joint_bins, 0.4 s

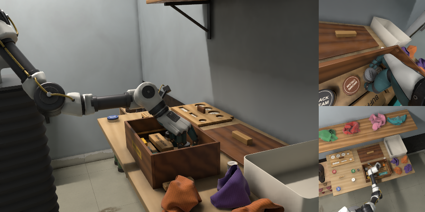R joints 20 34 66 6 -58 63, 509 -577 45, 19 9 -98, 44 -90 0, 51, tips 15 13 124, 24 80 126, 7 80 125, -10 42 59, -22 40 54. Torso joints 378. Base. Camera -71 -1401 476, 49 83 -27, 85 -52 -6

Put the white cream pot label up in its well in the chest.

127 133 141 133 116 128 136 128 128 128 128 128 128 128 128 128 128 128 130 128 128 130 128 128 128 128
